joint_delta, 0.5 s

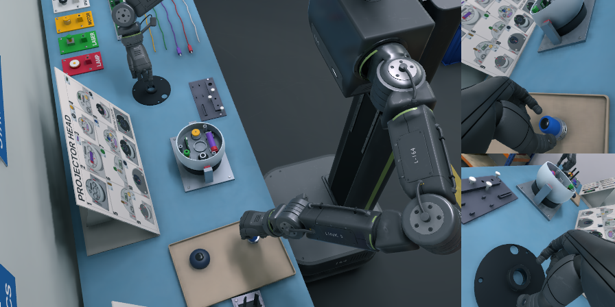R joints 77 43 -105 51 138 -68 -104, 553 -295 52, 0 0 -100, -9 100 0, 31, tips 12 9 104, 12 69 105, 5 36 62, -8 34 56, -18 33 50. L joints 86 81 -125 120 57 -21 14, 396 286 50, 0 0 -100, -77 64 0, 19, tips 13 -17 105, 13 -61 105, 5 -37 62, -8 -34 55, -18 -33 50. Torso joints 755. Base. Camera 598 774 1202, -15 -53 -83, -96 28 0

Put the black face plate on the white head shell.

R500500500500500500500499t500500500i500499500m500500500r500500500l500500500 L475486504487460516536488t500492500i500506500m500500500r500500500l500500499 B500500500
